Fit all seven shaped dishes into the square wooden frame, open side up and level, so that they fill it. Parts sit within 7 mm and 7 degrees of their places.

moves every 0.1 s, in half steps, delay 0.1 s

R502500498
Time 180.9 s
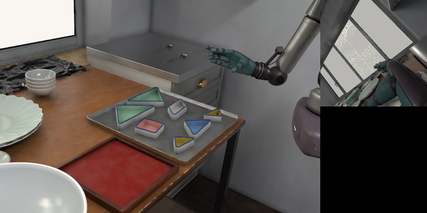C524 R563579551422497438442469575096t515488623i521606624m504606625r487607622l472604602e648511556

B502505494
B508516480
B515530464
B518537456
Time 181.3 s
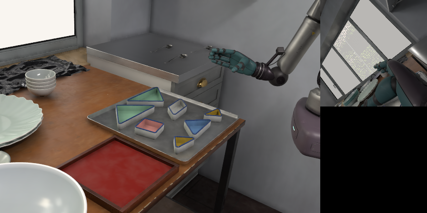C524 R563579552419496441445469577096t515488623i521606624m504606625r487607622l472604602e648511554

R495498495 B516534460
B510521476
hold
hold
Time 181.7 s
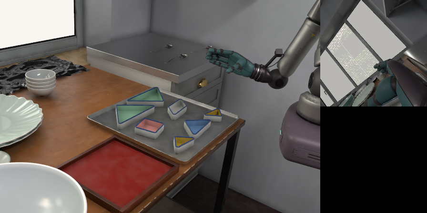C524 R559579549414497449452469582096t515488623i521606624m504606625r487607622l472604602e645511544

hold
hold
hold
R499500496
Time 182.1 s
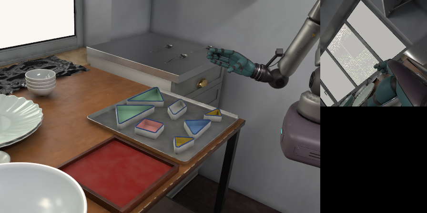C524 R560579550414497448452469582096t515488623i521606624m504606625r487607622l472604602e646511544

hold
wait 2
Rr500498500
Ri501500500m501500500r500475500l501490505
Ri502500500m502500500r501445484l504460505
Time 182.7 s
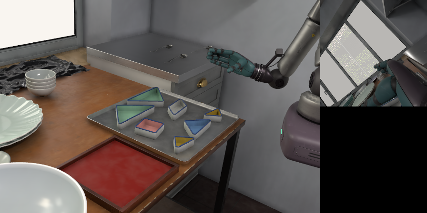C524 R560579550414497448452469582096t515488623i521606624m504606625r487605622l472604602e646511544

Ri502500500r502441459l507438483
Rr502462446l506448456
Rr501488462l503476456
Rr501499484l500498474
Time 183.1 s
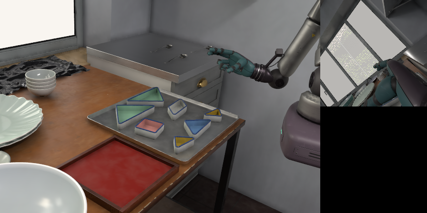C524 R560579550414497448452469582096t515488623i523606624m506606625r489540575l479538576e645511544

Rl500501494
R497500499t500506501i500491501m500493500r500500499l500501496
R487502498504496494500t500512501i500485501m500488500r500500499
R472508499506490487500t500513501i501486501m500488500
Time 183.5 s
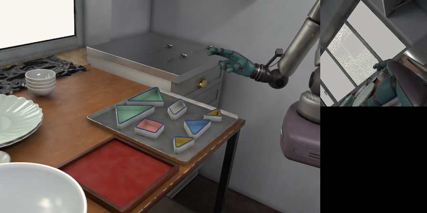C524 R560579550414497448452469582095t515491624i523600625m506602625r490540567l478539561e645511544

R453514499511484477500t500513500i501489500m500488500
R438520498515480471500t500512500i500489500m500488500l501500500
R426524500520476466500t500513500i500490500m500488500
R420526500523474462500t500513500i500489500m501488500
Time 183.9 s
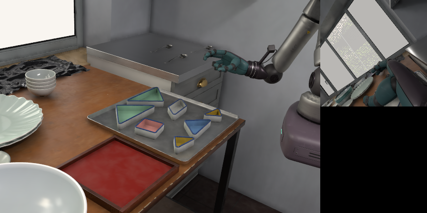C524 R553582550419509442442470576062t515508624i524583626m506586625r490540566l479539559e641509543

R417526499525474462500t500511500i500488500m501488500
R415526500525474464500t500510500i500487500m500488500
R415528498527474463500t500509500i500489500m500488500
R415528498528472465500t500509500m500495500
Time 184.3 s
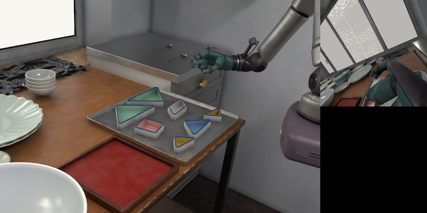C524 R541587549432531434427474563033t515522624i524568626m506571625r490540566l479539559e631505541

R415528498530472464500t500503500m500494500
R415528498531472466500t500504500
R414526496531474468500t500502499i500498499m500498499
R414526496531474468500t501511497i499494498m500496498r500500498l500500498
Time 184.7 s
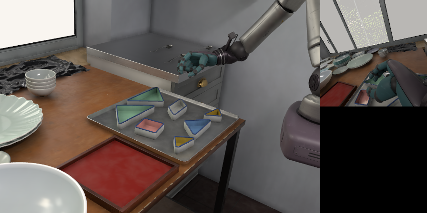C524 R529593549450552431414481547021t515528625i524564626m506564626r490540566l479539559e620504539

R414528496534474469500t500503499i500498499m500498499r500500499l500499500
R414528496534472469500t500507498i499497499m500495499r500500498l500500499
R413528494534472471500t501510497i499496499m500494498r500500497l500500497
R413528494534472471500l501501497
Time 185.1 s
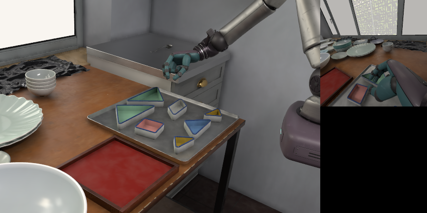C524 R517598549470570435406489532010t515535622i523560624m506560624r490540564l479539558e608504537

R414528492537472472500t499493503i501505502m500505502r500500502l500500502
R415530494538474474500r500501503l500500502
R414530492538472476500r500500502
R414530492538472476500r500500501l500500501
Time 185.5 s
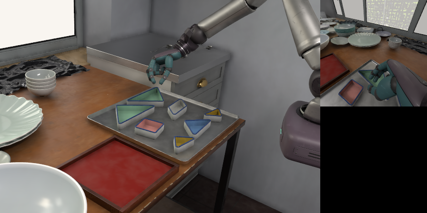C524 R504603549490584447401499516015t515533624i524563626m506563625r490540565l479539558e594507534

R414532492539472478500
R414532492539472478500
R416532491540472480500
R416532489541472479500
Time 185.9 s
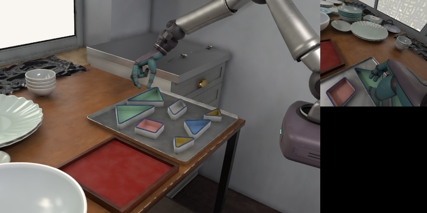C524 R492609549508593464400509502018t515531625i524563626m506563625r490540566l478539559e579512528

R418532489542472481500
R418536489543472483500
R422544489540474486500
R429550491536476487500
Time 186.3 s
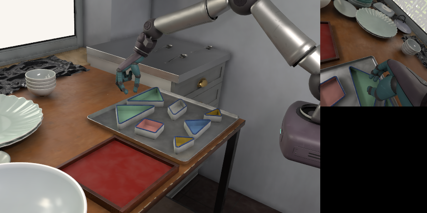C524 R479614548521597486403520490018t515531625i524563626m506563625r490540566l478539559e566521521

R447554493528482490500
R465550495519488493500
R482536498
R494520500506496500500
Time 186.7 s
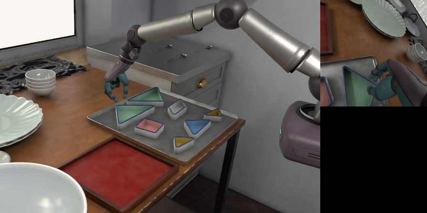C524 R471622548527596503405528485018t515531625i524563626m506564625r490540566l478539559e556531516

hold
hold
hold
hold
hold
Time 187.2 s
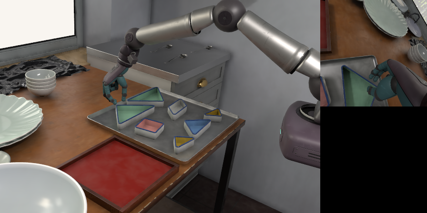C524 R470624548527596505405528484018t515531625i524563626m506564625r490540566l478539559e555533515

hold
R504496501
R506496500
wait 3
R502502499
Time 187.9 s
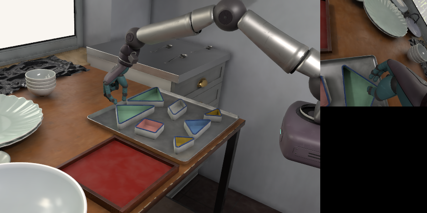C524 R471624548527596505405528484018t515531625i524563626m506564625r490540566l478539559e555532515

R497516497
R491534493
R489550493
R489556493t500507500i500494500m500495500
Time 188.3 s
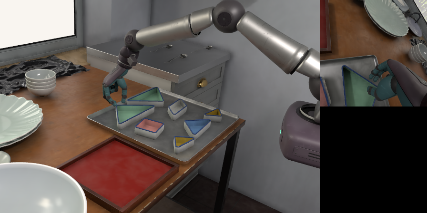C524 R470627547527596505405528484018t515531625i524563626m506564625r490540566l478539559e554534515

R495556498
R499550498t500506500i500493500m500495500
R502534499t500506500i500493500m500495500
Rt500505500i500493500m500495500
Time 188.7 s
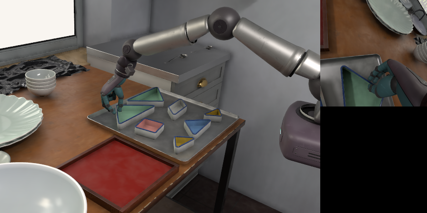C524 R469635547527596505405528484006t515537625i524557626m506558625r490540566l478539559e552540516

Rt500501499i500496499m500494500
Rt500505499i499496499m500499500
Rt501511497i498494498m500498499
R504502501t502518494i499494497m499497497r500500497l501500497
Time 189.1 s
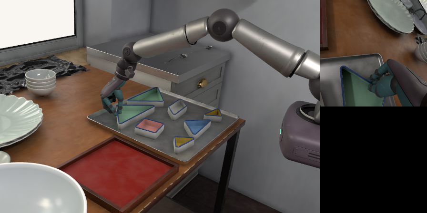C524 R469637547527596505405527484002t514536625i524552626m506554626r490540566l478539559e552541516

Rt502521493i498493497m499495497
Rt502520493r500500497
R504500501499498498500t502519493i498493497r500500497l501501498
R503494501499498492500r500500497l501501498
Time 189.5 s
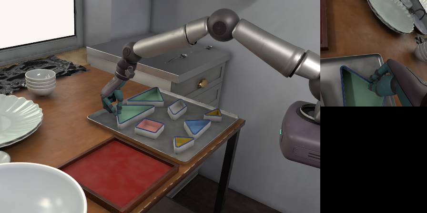C524 R469637546527596505405527484000t514538625i523552626m506553624r490540563l479539556e552541516

R501484502501498485500
R498472501503500478500r500500497l500500498
R497458497506500475500
R500434487505506477500i498494497r500501497l500500498
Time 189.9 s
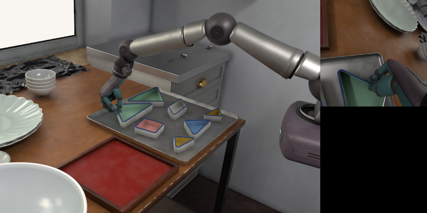C524 R469635547534594505408534484000t513537625i524551626m506554625r491540559l479540554e550544515

R502416474503512484500
R500418451501526491500
R500438428501536497500i499495498r499501499l500501499
R501464411499546498500e498440427
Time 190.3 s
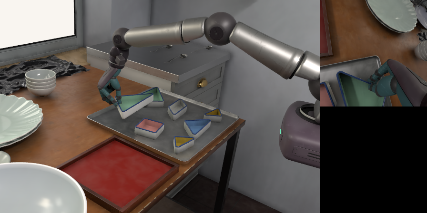C524 R468624543542591504410542491000t513537625i523550626m506555625r491541557l479540552e549543511

R501482404500550500500
R500492403499552498500t504520493m500494497r500501499l500501499
R500494403501552497500
R502496402501552497500
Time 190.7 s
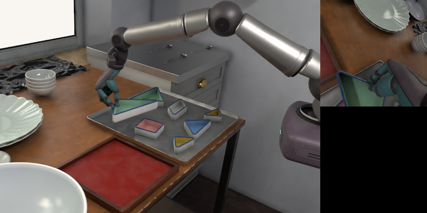C524 R468621528541591493410542514000t513537625i524550626m506555625r490542556l478542551e549533500

R502496402502552499500
R502496402500552500500
R502498402500552500500
R502498402499552498500
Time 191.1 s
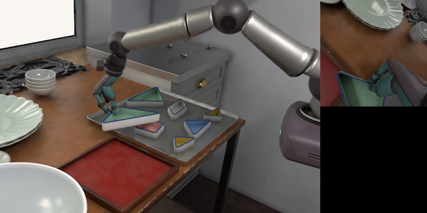C524 R468621512538591482418542538000t513537625i524550626m506555625r490542556l478542551e549529488

R502498402499552498500
R502496402499552498500
R502496402499552498500t505520493r500501500
R504496401500552500500
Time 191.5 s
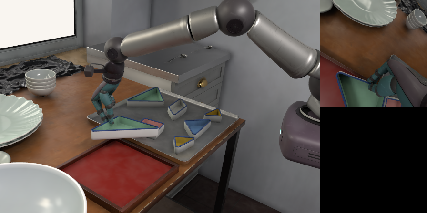C524 R467621497532591473431542559000t513537625i524550626m506555625r490542556l478542551e550527476

R504496401500552500500
R504498401500552500500
R501496400499552498500
R503498399499554498500
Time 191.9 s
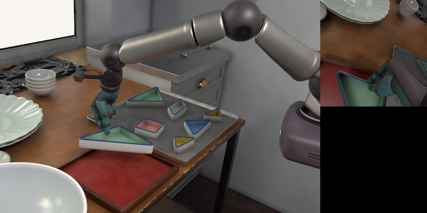C524 R467621482523591465449542575001t514537625i524551626m506555625r490543556l478542551e551527464

R502498402499552498500
R504506403498550501500e507530434
R503514412498546501500e506534443
R503528431498536501500
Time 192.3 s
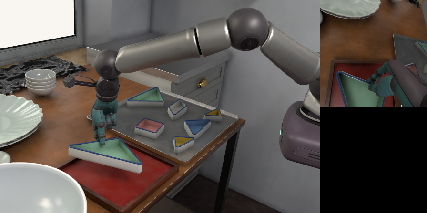C524 R466622467514591460471542586000t514537625i524551626m506555625r490543556l478542551e553530454

R503534454499526498500
R502528476
hold
R503504497498502501500
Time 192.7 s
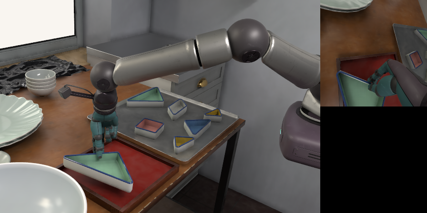C524 R466627459508591459484542589001t514537625i524551626m506555625r490543556l478542551e553535448

Rt506521492i499496498
hold
hold
R503500501501506497500
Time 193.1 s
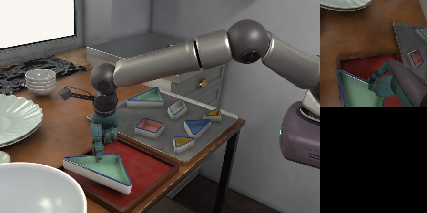C524 R466627459508591458484542589000t514537625i524551626m506555625r490543556l478542551e552536448

R501504504504512494500
R501508504506516492500
R501512504507520491500
R501514504507520489500
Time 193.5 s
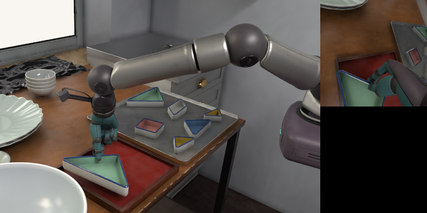C524 R466628459508591460490541591000t514537625i524551626m506555625r490543556l478542551e552538448

R501516504507520489500
R501522502
R499524498
R499522498499504498500
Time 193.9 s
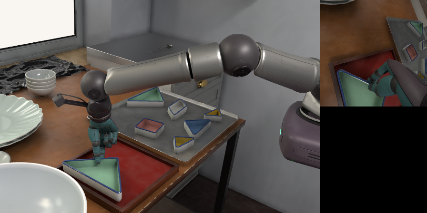C524 R466632459509592463501537593000t515537625i524551626m506555625r490543556l478542551e549545449

R501518497
R502510499
hold
hold
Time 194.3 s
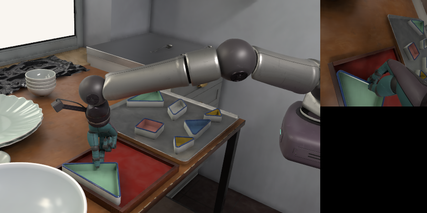C524 R466634459509592463502537593000t514538625i524551626m506555625r490543556l478542551e548548449

hold
R503502501500500500500t503511497i499498499m500497499
R502500499t500501500i500501500m500500501
Rt500498500i500502501m500502500
Rt501497500i501507502m500505500
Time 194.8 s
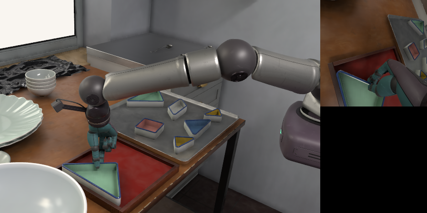C524 R465635459509592463502537593002t514536626i524551626m507555625r490543556l478542551e548548449

Rt501494499i500508500m500510500r500499502l500499501
Rt501495499i501513499m500506500r500497503l501497503
Rt501498499i500510499m500502500r500498506l500499504
Ri500503499r500499504l500499503
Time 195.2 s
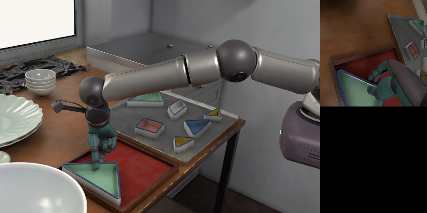C524 R465635458509592463502537593017t515531625i524561626m507563625r490541558l479540553e548548449

Rt500502500l500501504
Rr500500502l501499504
R503494503l501499504
R503476503r500500502
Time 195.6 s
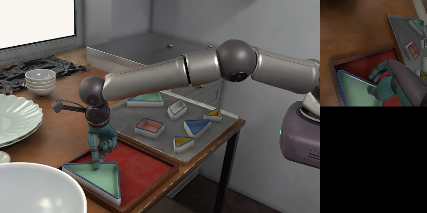C524 R465635459509592463502537593015t515532625i524562625m507562625r490540563l479539558e548548449

R505454507503498501500r500500502
R511434526507490502500r500500502
R522428550511480502500r500500502
R531442578518470502500
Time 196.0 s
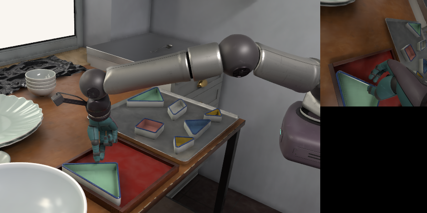C524 R466629460509593465500536593015t515532625i524562625m507562625r490540565l479539559e549545449

R536462598521462505500t500498500i500502500m500502500
R540482609525458506500
R544492614526454508500
R547496615526454508500
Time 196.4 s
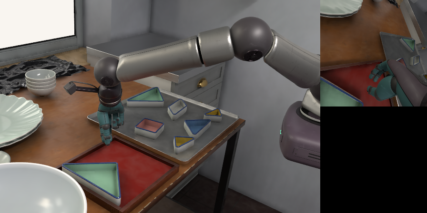C524 R471623475512596477481525595018t515531625i524563625m507563625r490540566l479539559e554534447

R547496617525454510500
R547496617524454513500
R547496615524454515500
R547498615522454515500
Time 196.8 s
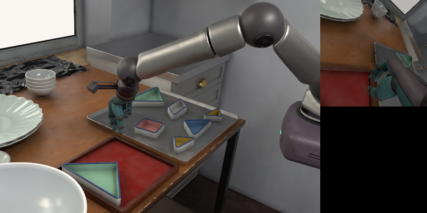C524 R477623493511599492457512590018t515530625i524564625m507564625r490540566l479539559e558526447

R547498615523454517500
R547498617521456518500
R549498616519456519500
R549498616518456521500
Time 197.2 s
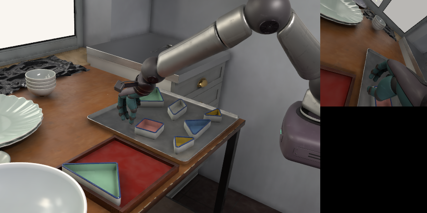C524 R484623511503600505437498577018t515530625i524564625m507564625r490540566l479539559e561519450

R550498618516454522500
R548498619516454522500
R548498619515454524500
R548498619513454525500
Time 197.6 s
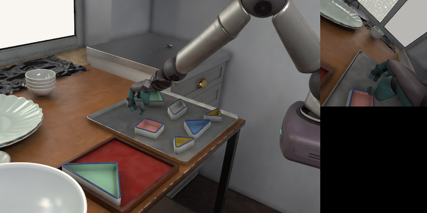C524 R490623529490599513421484560018t515530625i524564625m507564625r490540566l479539559e562512464

R548498619511454526500
R548496619509454526500
R548498619507454527500e516514660
R550498618505454528500
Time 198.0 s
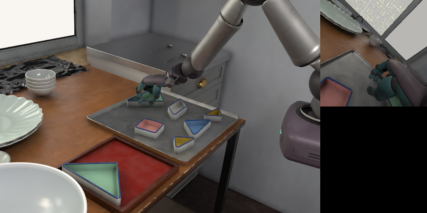C524 R496623548475595515412471538018t515530625i524564625m507564625r490540566l479539559e563509489

R550500618504454528500
R550500620503454527500
R551502622501454527500
R551502622501454527500
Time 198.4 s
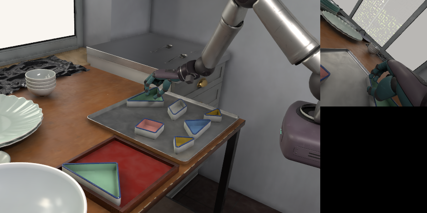C524 R502623566458590510411457516018t515530625i524564625m507564625r490540566l479539559e566514511

R551504622498454526500
R549510616498456526500
R546518609495458523500
R538530584496468518500
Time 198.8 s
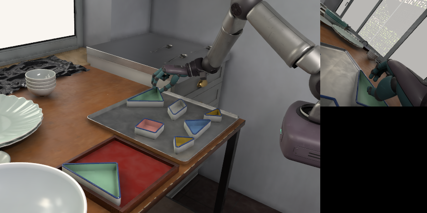C524 R509623584445584498416445495018t515530625i524564625m507564625r490540566l479539559e570526532

R529534558496476514500
R517528530
hold
R504506505
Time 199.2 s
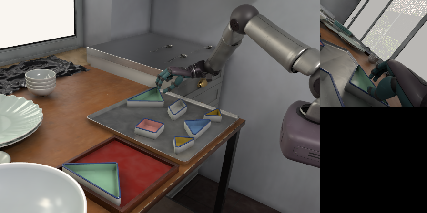C524 R513628593440580489422439486018t515530625i524564625m507564625r490540566l479539559e574540545

hold
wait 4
R499498496
hold
hold
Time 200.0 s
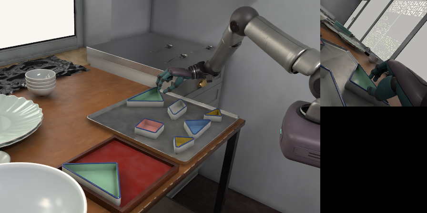C524 R513628593440579489422439486018t515530625i524564625m507564625r490540566l479539559e575542546

R501518496
R502536495500502500500t500506500i500495500m500495500
R504552494
R503552497t500506500i499495500m500495500
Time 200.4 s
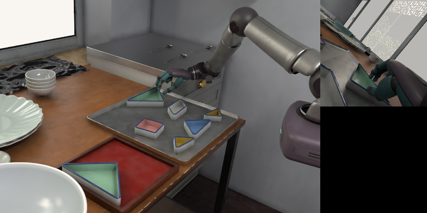C524 R512630593440579489422439486017t515531625i524563625m507563625r490540566l479539559e574543546

R503538497t500501500i499495500m500495500
R501522497i500495500m500495500
Ri500495500m499500500
Rt501505498i500499499m499499499
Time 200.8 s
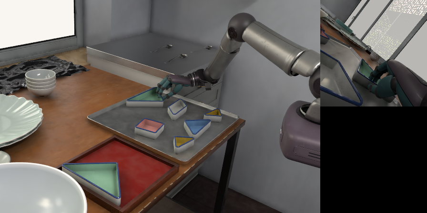C524 R513637592440579490422439486006t515536625i524557626m507557626r490540566l479539559e574548547

Rt501511497i499497498m500497498r500500498l500501498
Rt502515495i498494497m500494497r500500497l500500497
Ri498493497m500493497l501500497
Ri498492497r500500497l501500497
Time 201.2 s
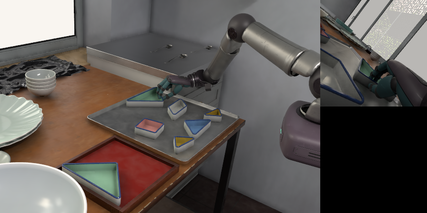C524 R513638592440579490422439487003t515539624i524557625m507557625r490540564l479539558e574548547

R501494497r500500497
R502476499499500503500l500500498
R501454497500500506500r500500497l500500498
R497424486
